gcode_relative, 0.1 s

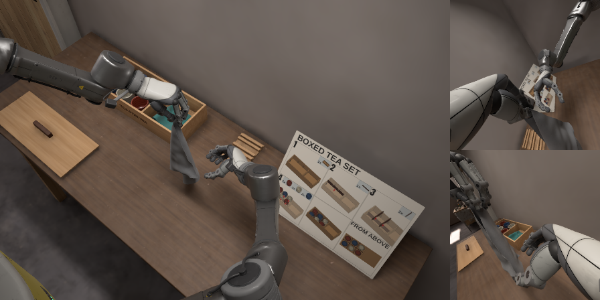R 678 -70 248, -43 64 -64, 85 52 -6, 48, tips 13 19 134, 25 82 135, 7 82 136, -12 83 132. L 676 43 375, 13 -28 -95, -53 79 -31, 0, tips 18 -45 135, 27 -56 136, 6 -54 135, -11 -52 131. Base. Camera 224 -554 1300, 41 38 -83, 66 -75 -2

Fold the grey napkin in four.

T2 G91 G1 X-0.4 Y-0.5 Z0.2 A0.0 B0.0 C-0.2 S0.3
